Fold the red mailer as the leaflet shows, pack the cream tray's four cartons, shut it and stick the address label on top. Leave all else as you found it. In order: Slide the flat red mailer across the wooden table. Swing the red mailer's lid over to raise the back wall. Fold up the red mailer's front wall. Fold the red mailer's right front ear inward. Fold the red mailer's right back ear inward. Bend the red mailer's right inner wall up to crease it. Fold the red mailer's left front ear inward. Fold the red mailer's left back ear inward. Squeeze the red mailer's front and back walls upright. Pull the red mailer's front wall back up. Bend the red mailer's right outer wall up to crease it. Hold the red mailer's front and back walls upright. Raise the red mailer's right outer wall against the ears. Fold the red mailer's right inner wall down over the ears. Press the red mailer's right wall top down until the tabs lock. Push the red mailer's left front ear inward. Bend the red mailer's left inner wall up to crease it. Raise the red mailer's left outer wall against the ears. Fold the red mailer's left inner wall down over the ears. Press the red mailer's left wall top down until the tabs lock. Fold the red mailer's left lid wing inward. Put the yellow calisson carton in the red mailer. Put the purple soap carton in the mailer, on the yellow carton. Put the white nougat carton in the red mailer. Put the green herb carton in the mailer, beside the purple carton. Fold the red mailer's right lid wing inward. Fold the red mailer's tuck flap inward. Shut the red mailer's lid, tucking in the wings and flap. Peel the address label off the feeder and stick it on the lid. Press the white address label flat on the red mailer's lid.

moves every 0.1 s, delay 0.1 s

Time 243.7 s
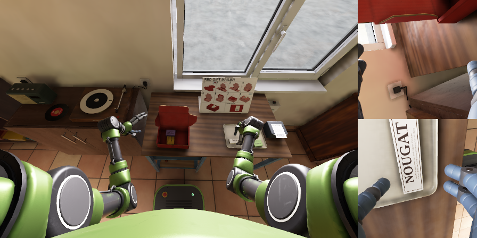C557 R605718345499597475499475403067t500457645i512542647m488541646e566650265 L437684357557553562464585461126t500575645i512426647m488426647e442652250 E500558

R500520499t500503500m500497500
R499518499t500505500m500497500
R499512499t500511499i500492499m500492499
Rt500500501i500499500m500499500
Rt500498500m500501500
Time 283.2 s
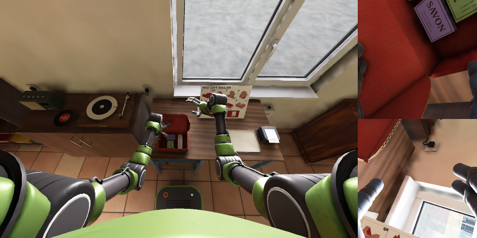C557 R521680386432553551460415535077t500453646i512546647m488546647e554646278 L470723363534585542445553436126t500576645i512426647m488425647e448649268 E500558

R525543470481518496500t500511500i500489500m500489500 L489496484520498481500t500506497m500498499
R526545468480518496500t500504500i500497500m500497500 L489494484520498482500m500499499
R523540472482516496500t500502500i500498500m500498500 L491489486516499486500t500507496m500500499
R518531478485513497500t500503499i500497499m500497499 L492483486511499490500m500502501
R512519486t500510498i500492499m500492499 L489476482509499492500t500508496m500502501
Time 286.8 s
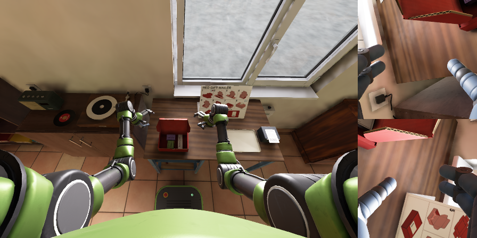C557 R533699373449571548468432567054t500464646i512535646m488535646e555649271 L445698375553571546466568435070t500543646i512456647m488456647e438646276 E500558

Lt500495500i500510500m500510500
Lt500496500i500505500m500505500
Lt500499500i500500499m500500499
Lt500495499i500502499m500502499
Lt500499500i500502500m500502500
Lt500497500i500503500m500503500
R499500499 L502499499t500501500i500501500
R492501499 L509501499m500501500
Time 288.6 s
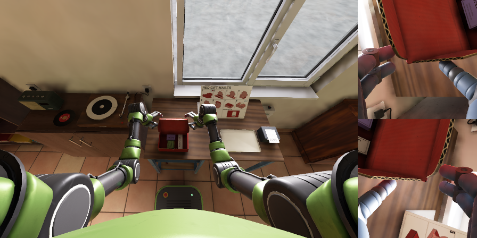C557 R516702373449571548469432567054t500464646i512535646m488535646e551649270 L463703374553571546466567435055t500537645i512465646m488464646e443648272 E500558

R496508474520501500500 L503507474520501499500
R498504471522501499500 L501504471522500499500
R499503470521500499500t500499500 L500503470522500499500
R499504470516500500500 L499505470516500499500
R499505469510500500500 L499506469511500499500t500500501i500502501
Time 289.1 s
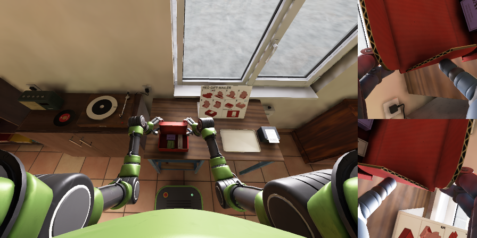C557 R514705363450556566468417547055t500463646i512536646m488535646e554653250 L464705364554556563466583456056t500537645i512463646m488465646e444652251 E500558

R499508469 L499508469
R499510468503500500500 L499510468
R499512468i500499500 L499512469i500503500
R499514469t500501499 L499514469t500499500i500504500
R500516471i500497500 L499517470
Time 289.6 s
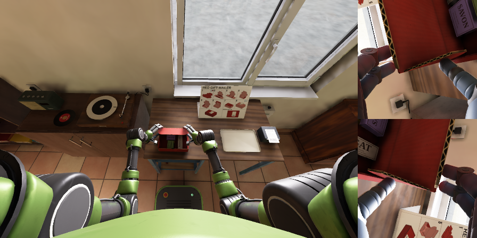C557 R514708352450553568468415542056t500463646i512537646m488535646e557652237 L463708354554553565466585460057t500537646i512462647m488465646e445653238 E500558

R500519472 L498519472i500505499
R501522475 L497522475i500506499
R502524477i500496500 L496524478t500499499
R504525481 L495525481i500506499
R504523486t500500501 L495524486
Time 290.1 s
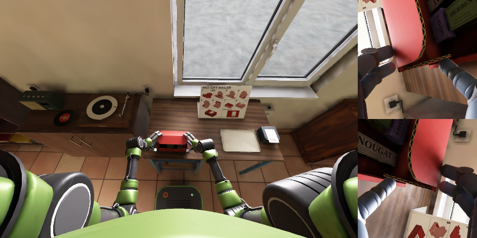C557 R514716343450553568469415542055t500464645i512536647m488535646e559652231 L462716344554552565466585460055t500536646i512464647m488465646e446652231 E500558

R503517490 L497518490
hold
Lt500501500i500503500
hold
Ri500499500 Li500502500
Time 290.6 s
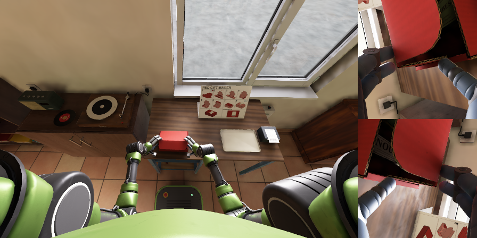C557 R515722340449553568469415542054t500463646i512534647m488535646e559651230 L461722341554553565466585460054t500536645i512466646m488465646e446652230 E500558

hold
R501498500t500504500i500495500m500496500 L500500500
R505494499t500505500m500495500 L500502504500499501500
R510488499499500500500t500505500i500499500 L501504509
R513483496498502499500t500505500i500502500m500495500 L502506512i500501500
R514479494496504498500t500506498i500495499 L502507513
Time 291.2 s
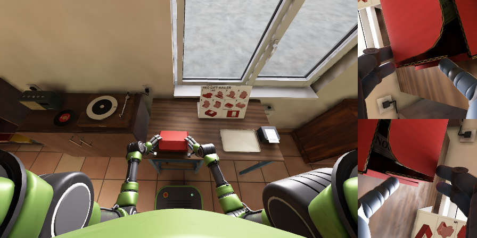C557 R517719340450553568469415543046t500468646i512532647m488531646e559651228 L461723343553553566466585459054t500536645i512466646m488465646e446652232 E500558

R511477488492510496500t500511497i500489498m500492498 L502508509
R508475482489515494500t500502500i500499500m500499500 L501509505499500500500
R504473478485521492500t500505499i500497499m500495499 L500510502
R502473477482524491500t500495502i500503501m500502501 L500509501
R497476481480526491500m500502501 L500507500
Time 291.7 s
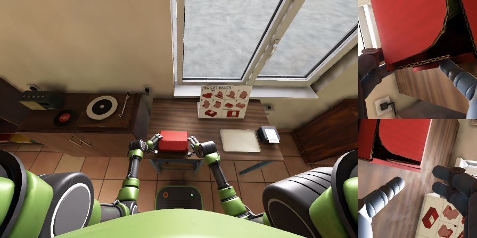C557 R521709333471569566474428564035t500474645i512527646m488526646e561651226 L462726346554553566466585459053t500534645i512463647m488465646e445652236 E500558

R491481486479526493500 Lt500502501i500503500
R480487492481523494500
R469492497484519496500 Lt500505501i500505500
R458497500 Lt500506501
R452500502494506499500 Lt500507502i500506500
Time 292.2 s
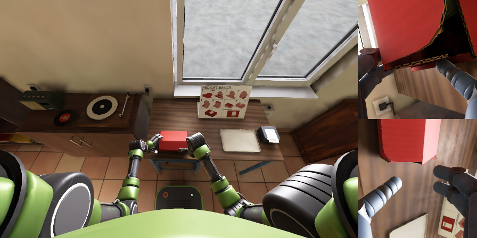C557 R514705330492583556489444582040t500471646i512528646m488528647e559652239 L462727346553554565466584458052t500532645i512462647m488465646e445652236 E500558

R453503503 L501503500t500508502i500507500
R457504504 Lt500509502
R464506504 Lt500510501i500507500
R470506503 Lt500511501i500508500
R480505502 Lt500511501
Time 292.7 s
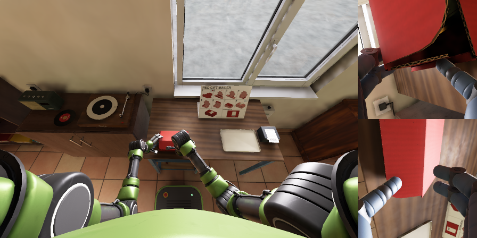C557 R498707331494584554490446583040t500471646i512528646m488528647e553653248 L462726346553554565466584458052t500533645i512463647m488465646e445652236 E500558

Lt500512501i500508499
Lt500512501
Lt500513501
hold
Lt500513501
Lt500514501i500507499
hold
R500500501 Lt500515500i500507498
R500500502
Lt500515500
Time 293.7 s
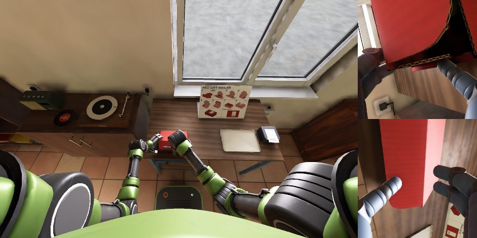C557 R495708331493584554490446584040t500471646i512528646m488528647e551653250 L462726346553554565466584458053t500535645i512465646m488465646e445652237 E500558

Lt500515501
Lt500516501
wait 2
R500506503 Lt500516501i500506500
R500512507
R500517509 Lt500517501
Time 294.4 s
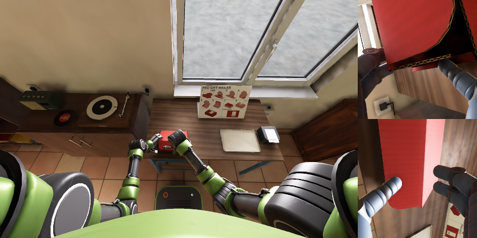C557 R495709332493584554490446584040t500471646i512528646m488528647e551653250 L462726347553554565466584458054t500536645i512465646m488465646e445652237 E500558

R500518510501500499500 Li500505499
R500517509
R500516509 Lt500517501
R500515510500500500500 Li500504500
R500514511
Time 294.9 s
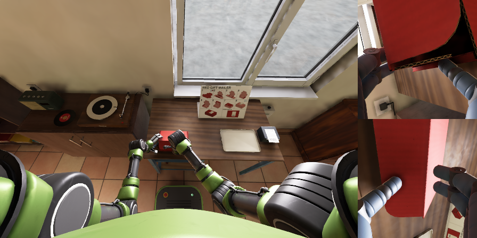C557 R495715336494584554490445583040t500471646i512528646m488528647e549652253 L462726347553554565466584458054t500536645i512466646m488465646e445652237 E500558

R500514512 Li500503500
R500513512
R500514510 Lt500518500
R500516508
R500517505
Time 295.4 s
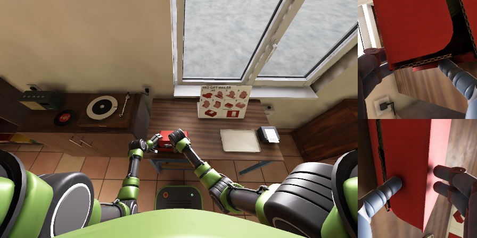C557 R495720340494584554490446583040t500471646i512528647m488528647e547652256 L462726347553554565466584458054t500536646i512466647m488465646e445652237 E500558

R500518503 Li500501499
R500518502 Li500498500
R500517501t500500499 Lt500519500i500496500
R500513500
Rt500501499i500499500
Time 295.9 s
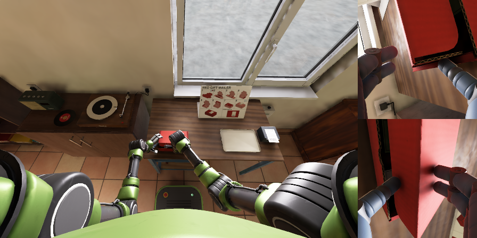C557 R495727341494584554490446583041t500470645i512529647m488528647e546652257 L462726347553554565466584458053t500536646i512466646m488465646e445652237 E500558

Rt500502500
Lt500520500
Rt500503500
hold
R500501500t500504500
R500502496i500498500
R500502491
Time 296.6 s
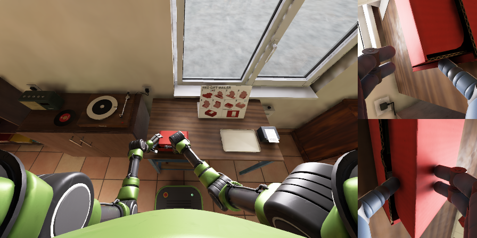C557 R495728340494584554490445583042t500470645i512529647m488529647e546652257 L462726347553554565466584458054t500536646i512465646m488465646e445652237 E500558

R500504487t500504500 Lt500521500
R499506484i500496500m500498499 L500505499
R499508484i500495500 L499500499
R500511485t500499500i500494499m500497499 L496494500
R500513488 L488487500t500520499
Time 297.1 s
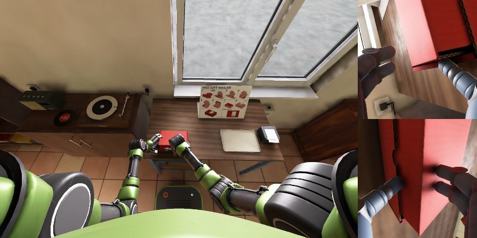C557 R495729335494584554490445583039t500473646i512530647m488529647e548652253 L462725346553554565466584458056t500538646i512465646m488465646e445652236 E500558

R500515491i500494499 L480483499
R500515493m500498500 L476480499t500512499
R500514493t500499500i500495499 L477480499t500492500
R501511495i500495499m500500501 L484485499t500484500
R501510496m500501500 Lt500483500
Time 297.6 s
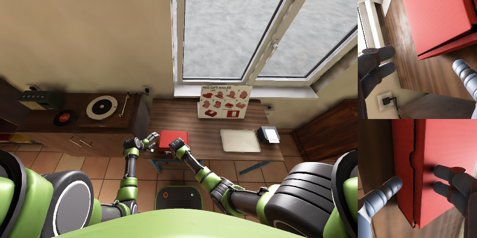C557 R495735332494584554490445583039t500471646i512528647m488527646e549652252 L455719346553554565466584458069t500551646i512465646m488465646e447652235 E500558

R501509498
R500509499i500496499
R500507499
hold
hold
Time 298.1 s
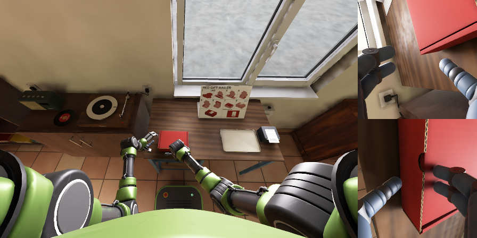C557 R495738331494584555490445583040t500471646i512528646m488528646e548652253 L453718346553554565466584458056t500537645i512465646m488465646e447652235 E500558

hold
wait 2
L500500500
Rm500499501 L500500501
hold
hold
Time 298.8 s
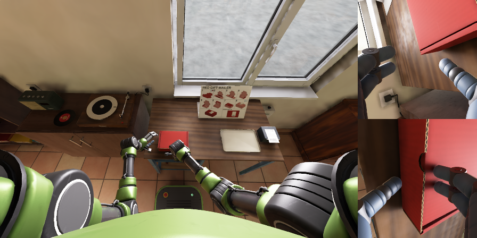C557 R495738331494583555490445583040t500471646i512528646m488529647e548652253 L453718347553554565466584459056t500537645i512465646m488465646e446652235 E500558

Rm500498500
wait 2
R501495499t500501500i500499500 Lt500498500i500501500m500501500
R502487498t500505499i500496500m500496499 Lt500494500i500504500m500504500
R506477495t500506499m500495499 Lt500498500i500501500m500501500
R512471493500500501500t500507498i500496499m500495499 Lt500494499i500505499m500505499
R527473493501499502500t500506498i500495499m500495499 Lt500501500i500501500m500501500
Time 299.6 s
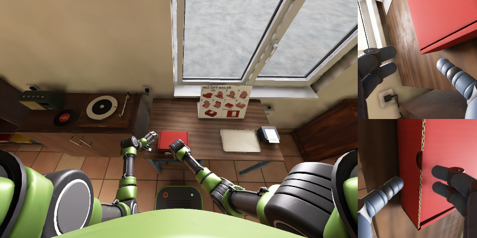C557 R496734330494584554490446583032t500475645i512525646m488525646e551652250 L453718346553554565466584458050t500534645i512467646m488466646e447652235 E500558

R543478498502499503500t500500501i500499500m500500501 Lt500501500
R560484503504499504500t500504500i500496500m500497500 Li500499501
R572487507505499505500t500497502i500502501m500502501 L501498500m500499500
R579488508506499505500i500501501m500500501 L500493503500504500500
R582488508506498505500 L498486508499510500500
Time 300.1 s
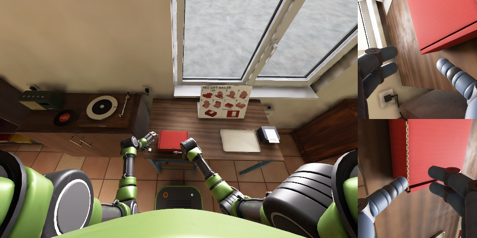C557 R515726331488582557492442581026t500479645i512522646m488522646e558652237 L453718347554554565466584458050t500534645i512467647m488467646e446652236 E500558

R583488507506499504500 L496475515497518499500
R583488506505499504500 L494465522496526498500
R583488505506500504500 L493454528496534496500
R583489504506500505500 L492448533496540494500
R584490502507500506500 L493447533497541493500
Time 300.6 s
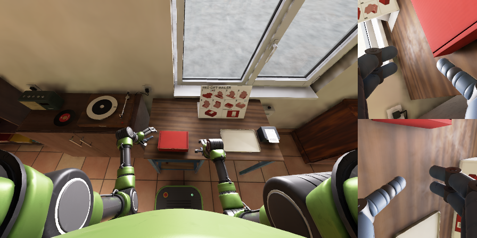C557 R546722335481576562494437577030t500476646i512523647m488523647e554651229 L452707354571554545457584467050t500534645i512467647m488467646e441652255 E500558

R584490501508500506500 L493451529498538493500
R585491499510501506500 L495460522500531494500
R585492497511501505500 L496469516500523495500
R585493495513502505500 L498480509500514497500
R585493495514502504500 L499489504500507498500
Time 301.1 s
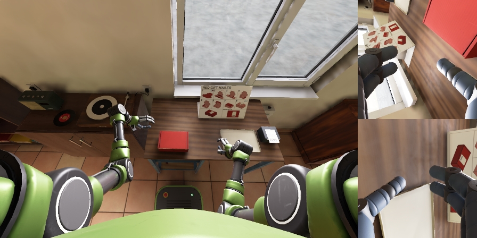C557 R578718335475567570501428569030t500476646i512523647m488523647e550652236 L450690362587548508454587485050t500534645i512467647m488467646e434645278 E500558

R585493495516503504500
R585493495517503502500
R585492496519504501500
R584492496520505500500
R583491496520506499500
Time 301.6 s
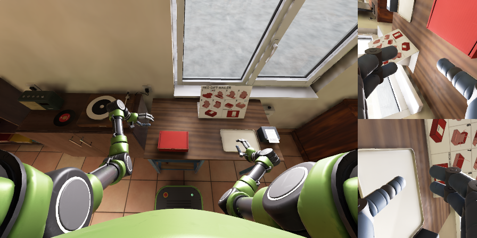C557 R614715334474545585507413549030t500476646i512523647m488523647e561652248 L449689363588547505454588487050t500534645i512467647m488467646e433645280 E500558

R583490497521507497500
R582488497521507496500
R581487498521508495500
R578487498519508493500
R572487498517507492500
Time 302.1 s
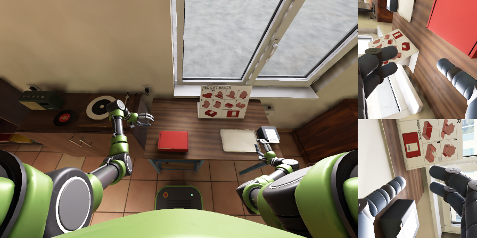C557 R643711334482522596507403524030t500476646i512523647m488523647e582648255 L449689363588547505454588487050t500534645i512467647m488467646e433645280 E500558

R560488497513506492500
R546490497510505494500
R528493497506504496500
hold
hold
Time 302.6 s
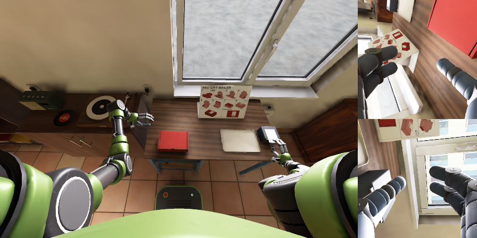C557 R663707334491508599500400508030t500476646i512523647m488523647e597642257 L449689363588547505454588487050t500534645i512467647m488467646e433645280 E500558

hold
hold
hold
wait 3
R498498499
hold
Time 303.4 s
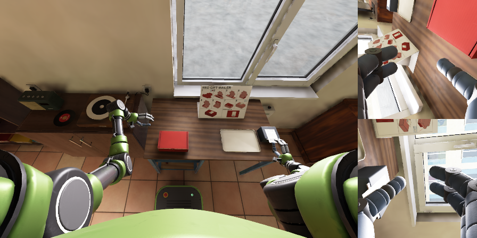C557 R664706334491507599500400507030t500476646i512523647m488523647e597642257 L449689363588547505454588487050t500534645i512467647m488467646e433645280 E500558

hold
hold
hold
B500496500
B502485500
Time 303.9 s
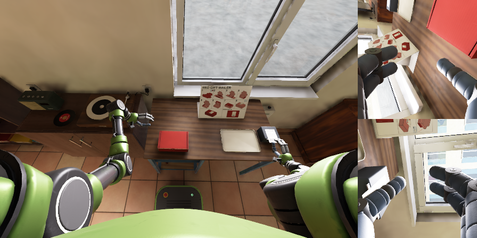C557 R664706334491508599499400508030t500476646i512523647m488523647e597642257 L450689363588547505454588487050t500534645i512467647m488467646e434645280 E500558

L500499498 B504470500
R504502499 B505460500
B504458500
B504465499
B502479499
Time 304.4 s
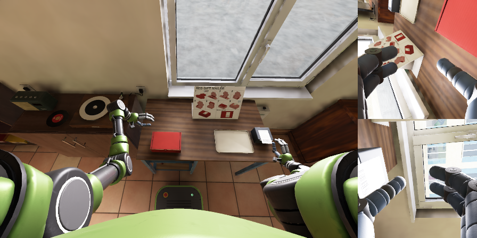C557 R662707334491508599500400508030t500476646i512523647m488523647e594642257 L448688363588547505453588487050t500534645i512467647m488467646e431645279 E500558

hold
hold
hold
hold
L506499500
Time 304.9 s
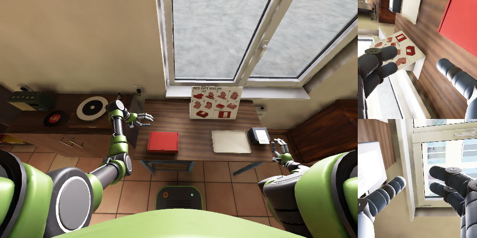C557 R665705334491507599499400507030t500476646i512523647m488523647e599642257 L450689363588546505455588487050t500534645i512467647m488467646e436645280 E500558

hold
hold
hold
hold
hold
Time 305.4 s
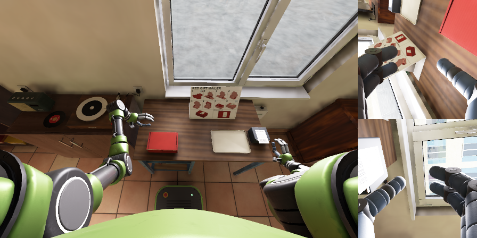C557 R663706334491507599500400507030t500476646i512523647m488523647e596642257 L449689363588547505454588487050t500534645i512467647m488467646e433645279 E500558

hold
hold
hold
R500500499
R499504499e500504500 L499504499e500504501
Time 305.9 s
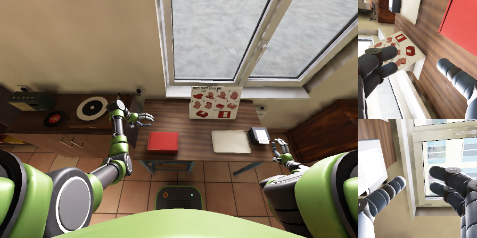C557 R663706334491508599500400508030t500476646i512523647m488523647e596642257 L449689363588547505454588487050t500534645i512467647m488467646e433645279 E500558

R498510499e500512500 L498511499e500511501
R498519499e501520501 L498521499e500520501
R499528499e503524501 L499529499e500525501
R500532499e505525502 L500533499e500528501
R500533499e505526502 L500533499e500528501
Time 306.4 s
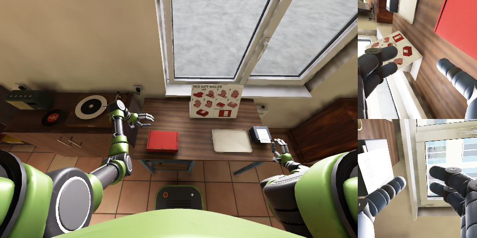C557 R663707334491507599500400507030t500476646i512523647m488523647e598641257 L449690363588547505454588487050t500534645i512467647m488467646e433645280 E500558

R500530499e503527501 L499530499e500528501
R499528499e501528501 L499528499e500528501
R499527499e501528501 L499528499e500528501
R499526499e499529500 L499527499e500528501
R499528499e500529500 L499528499e500528501
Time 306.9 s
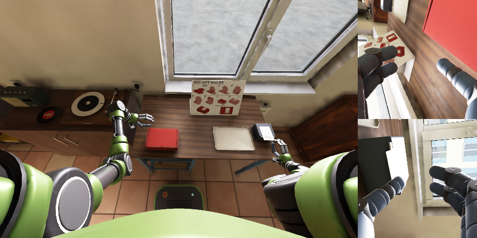C557 R663708334491507599500400507030t500476646i512523647m488523647e598641258 L449691363588547505454588487050t500534645i512467647m488467646e433645280 E500558

R499528499e500529500 L499528499e500529501
R499524499e497531499 L499524499e500529501
R499517499e495528499 L499518499e500525501
hold
hold
